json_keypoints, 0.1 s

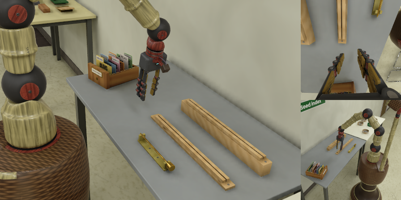R 464 -197 127, 10 18 -98, -89 46 -1, 44. Base. Camera -656 -765 775, 79 39 -48, 46 -89 4
{"arm": {"points": [452.5, -218.5, 244.8, 492.9, -211.9, 127.5, 436.1, -182.3, 127.1]}, "base": [0.0, 0.0, 0.000]}

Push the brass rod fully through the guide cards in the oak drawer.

{"arm": {"points": [408.7, -258.6, 237.7, 450.0, -250.4, 120.9, 393.8, -219.9, 120.7]}, "base": [0.0, -0.1, 0.000]}
